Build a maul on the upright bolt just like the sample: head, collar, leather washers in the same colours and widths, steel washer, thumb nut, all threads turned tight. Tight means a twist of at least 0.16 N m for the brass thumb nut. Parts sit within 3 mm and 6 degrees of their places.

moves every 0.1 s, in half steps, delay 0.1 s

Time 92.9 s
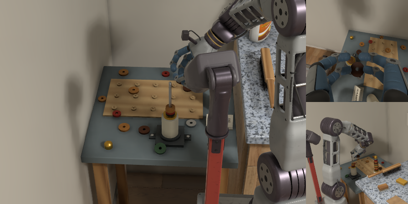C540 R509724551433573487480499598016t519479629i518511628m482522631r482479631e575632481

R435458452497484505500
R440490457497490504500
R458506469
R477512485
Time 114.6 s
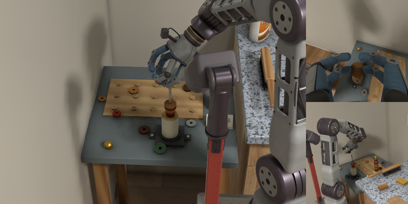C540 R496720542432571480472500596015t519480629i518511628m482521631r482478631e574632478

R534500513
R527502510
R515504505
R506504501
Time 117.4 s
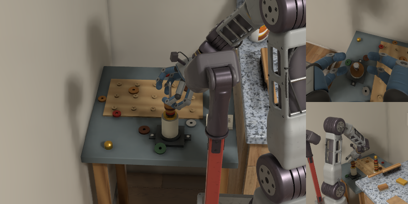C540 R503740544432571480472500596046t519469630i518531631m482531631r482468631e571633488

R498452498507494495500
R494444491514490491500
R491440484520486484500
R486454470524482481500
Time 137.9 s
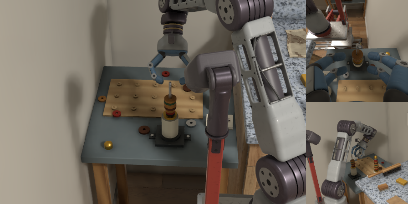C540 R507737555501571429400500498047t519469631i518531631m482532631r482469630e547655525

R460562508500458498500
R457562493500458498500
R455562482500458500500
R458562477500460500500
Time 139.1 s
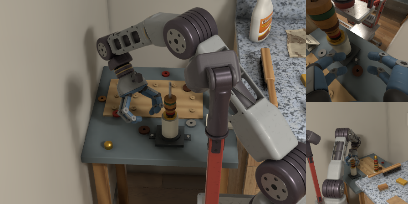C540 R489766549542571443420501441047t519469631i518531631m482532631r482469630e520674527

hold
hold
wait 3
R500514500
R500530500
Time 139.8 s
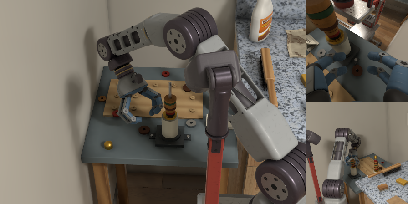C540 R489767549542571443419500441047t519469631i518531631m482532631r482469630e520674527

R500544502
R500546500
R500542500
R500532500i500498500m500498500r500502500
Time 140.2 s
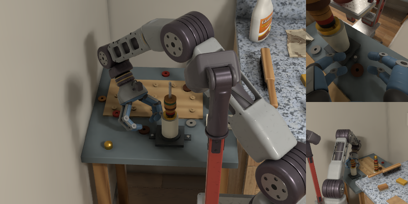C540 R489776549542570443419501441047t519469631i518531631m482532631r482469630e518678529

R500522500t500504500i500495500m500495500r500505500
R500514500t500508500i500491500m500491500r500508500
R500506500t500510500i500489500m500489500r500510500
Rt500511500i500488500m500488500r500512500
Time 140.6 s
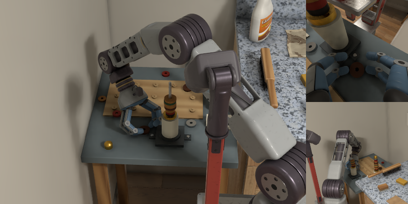C540 R489779549542571443419500441032t519475631i518524631m482525630r482475630e517680530

Rt500509499i500495499m500490500r500510500
Rt500507500i500495500m500501500r500499500
Rt500494499i500499499m500497498r500503498
Rt500494499i500495498m500493497r500506497
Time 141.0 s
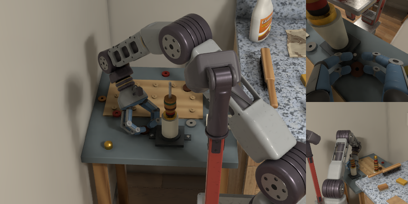C540 R489779549542571443419500441017t519484631i518517631m482523631r482477631e517680530

Rt500496498i500494497m500491496r500509496
R500500500
R500492500
R500482500
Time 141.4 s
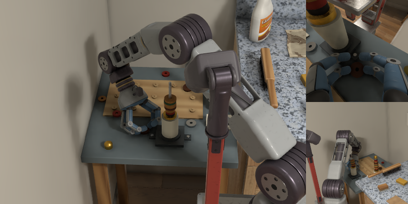C540 R489779549542571443419500441017t519479629i518512628m482522630r482477630e517680530

R500472500m500492497
R500462500500502500500
R500448500500510500500
R500432498500520500500
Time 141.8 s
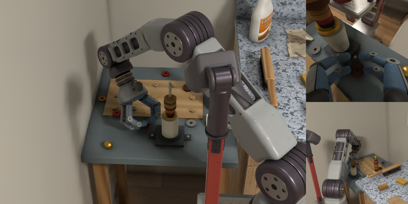C540 R488771549541571442418501443016t519479629i518511628m482522630r482478630e519676528

R501418496500532500500
R501408494500538500500
R503404495500540502500
R508404493498542502500
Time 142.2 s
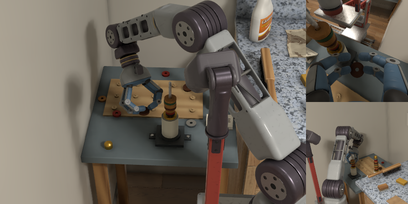C540 R488753548525571434407500464016t519479629i518511628m482522630r482478630e528666525

R510404490498542500500
R515406487498542500500
R518408481500540500500
R527412477500540500500
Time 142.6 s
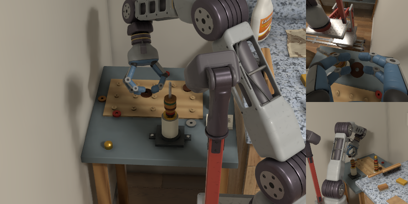C540 R490734545505571430400500493016t519479629i518511628m482522630r482478630e540654519

R537420469500542500500
R549436463498538500500
R553458460498530500500
R549478463500520500500
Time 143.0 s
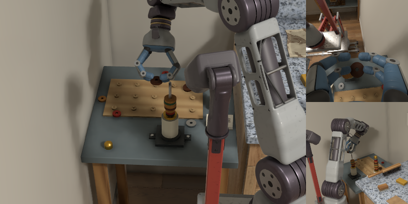C540 R499721538487571431402500519016t519479629i518511628m482522630r482478630e554642507

R537492471500510500500
R522500484
R509502494
R502500498
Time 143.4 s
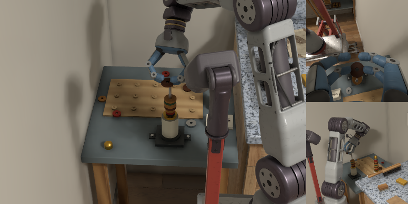C540 R504720534483571431403500524016t519479629i518511628m482522630r482478630e559639502

R500500500500500500500
hold
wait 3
R503500515
R508500530
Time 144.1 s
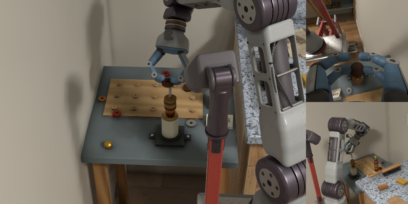C540 R504720535483571431403500524016t519479629i518511628m482522630r482478630e559639502

R509502537
R508502528
R505508517
R501510506
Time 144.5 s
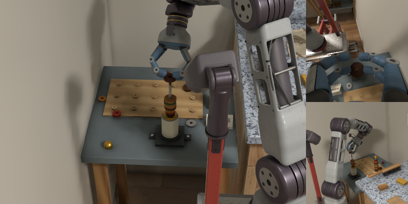C540 R506720540483571431403500524016t519479629i518511628m482522630r482478630e558641506

R500514500
R500514500
R500516500
R500518500
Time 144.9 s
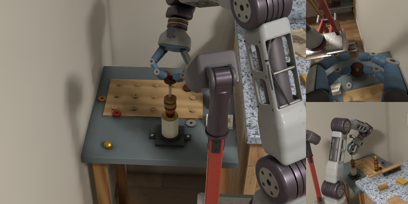C540 R506723541483571431403500524016t519479629i518511628m482522630r482478630e558642507

R500522500
R500528500
R500540500
R500550500
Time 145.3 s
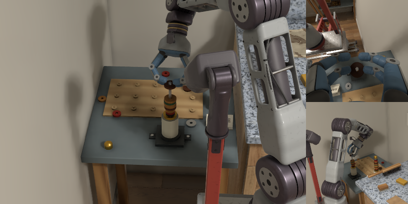C540 R506729541483571431403500524016t519479629i518511628m482522630r482478630e556643509

R500548500
R500536500
R500522500t500497500i500505501m500496498r500504498
R500514500t500493502i500514503m500504500r500497500
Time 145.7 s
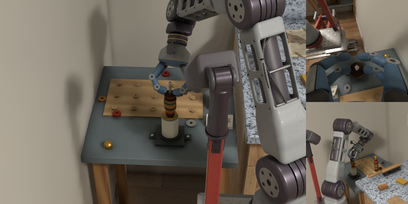C540 R506737541483571431403500524017t519479629i518512628m482522630r482478630e555645512

R500506500t500490502i500519503m500509501r500492500
Rt500492502i500516502m500510501r500491500
hold
Rt500498500m500503500
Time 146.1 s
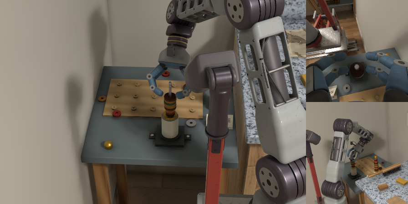C540 R506738541483571431403500524043t519470631i518529631m482530631r482470631e555645512

Rr500499500
R500496500
R500490500
R500480500
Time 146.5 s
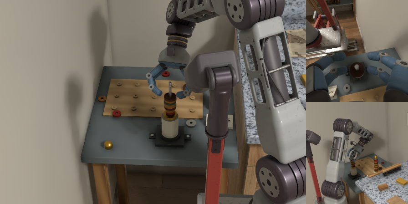C540 R506737541483571431403500524047t519468631i518531631m482532631r482468631e555645512

R500472500
R503476515500504500500
R511494545500510498500
R518518571503518496500
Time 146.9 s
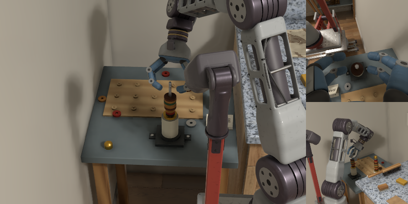C540 R506733545482571432404501527047t519468631i518531631m482532631r482468631e556644512

R521534584505526495500
R520542588505530495500
R520546588506532493500
R520548588508534493500
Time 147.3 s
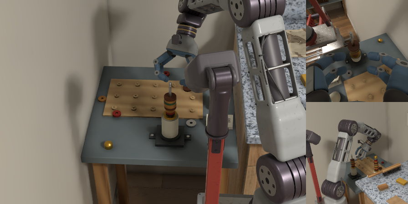C540 R510741562472574439411503545047t519468631i518531631m482532631r482468631e558650523

R520546588509534496500
R520548588509534496500
R521550586509532496500
R521552586509532496500
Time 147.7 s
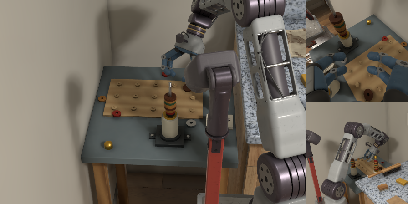C540 R513749578463578449422503562047t519468631i518531631m482532631r482468631e560654529

R521552586509534496500
R520548580509530496500
R518546571507524495500
R513538554505514497500
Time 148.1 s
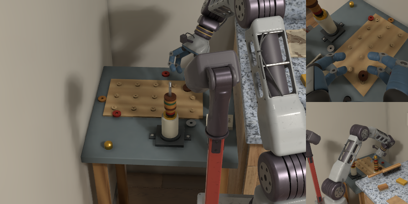C540 R517760595455581462437502578047t519468631i518531631m482532631r482468631e563661538

R507528536
R504514519502502500500
R503506507
hold
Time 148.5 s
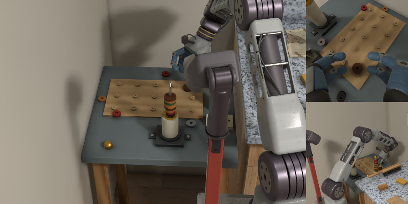C540 R519765602454582465441501580047t519468631i518531631m482532631r482468631e564666543

hold
hold
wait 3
R500516500
R500532500
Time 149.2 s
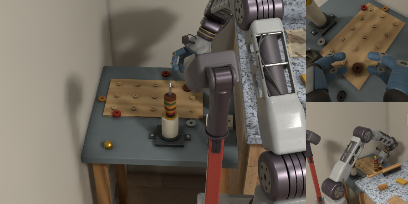C540 R519765602454582466441501580047t519468631i518531631m482532631r482468631e564666543

R500544500
R500544500
R500542500
R500532500t500501500i500498500m500498500r500502500
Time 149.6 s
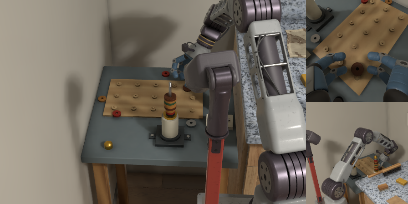C540 R519774602454582465441501580047t519468631i518531631m482532631r482468631e564670547

R500520500t500504500i500495500m500495500r500505500
R500514500t500508500i500491500m500491500r500508500
Rt500510500i500489500m500489500r500511500
Rt500511500i500488500m500488500r500512500
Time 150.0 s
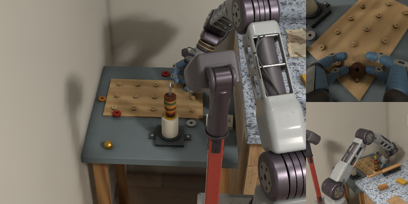C540 R519777602454582466441501580036t519474631i518525631m482526631r482474631e563671548

Rt500509500i500495500m500496500r500505500
Rt500506500i500495500m500501499r500499499
Rt500494499i500499499m500496497r500504497
Rt500494498i500496497m500492496r500508496
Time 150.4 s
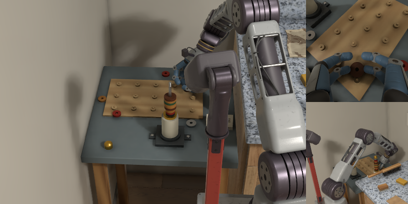C540 R519777602454582466441501580018t519483631i518517631m482524631r482476631e563671548

Rt500496498i500494497m500489496r500511496
R500498500
R500492500i500497499
R500484500
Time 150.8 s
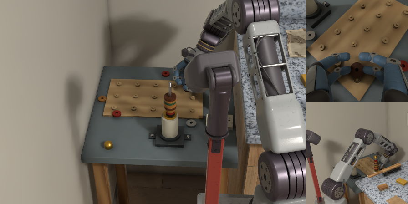C540 R519777602454582466441501580017t519479629i518512628m482521630r482477631e563671548

R500474500
R496464491500502500500
R489454473500506502500
R483442456499510504500
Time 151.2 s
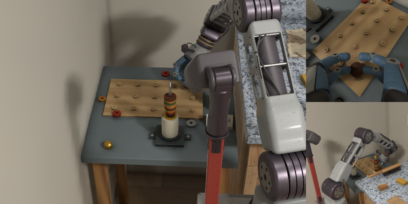C540 R518771601454582466441501581016t519479629i518511628m482521630r482477631e564669546

R477430442499516506500
R473422433498520508500
R472420429498522508500
R472424429498520508500
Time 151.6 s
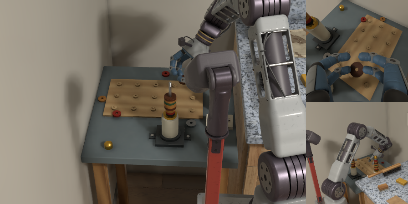C540 R513755587446579473453499588016t519479629i518511628m482521630r482477631e565652528

R472424429498520508500
R472426429496520507500
R470424426496520507500
R470428426496520507500
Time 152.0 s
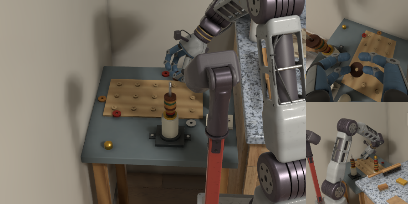C540 R507740573439576480466498594016t519479629i518511628m482521630r482477631e567641509

R471428422496522507500
R469432422496522507500
R470434420496520507500
R469444422496518507500
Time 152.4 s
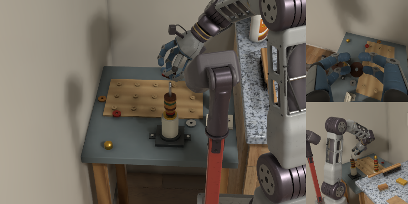C540 R501726557432573488481499598016t519479629i518511628m482521630r482477631e571633487

R471454424497514505500
R476472438497510504500
R486492460
R492506480
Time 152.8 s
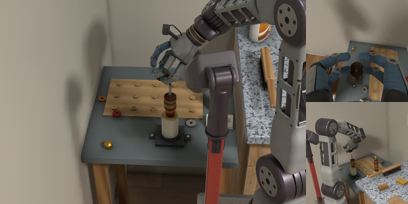C540 R496719545430571493489500599016t519479629i518511628m482521630r482477631e576631474

hold
R498502498
hold
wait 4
R518500504
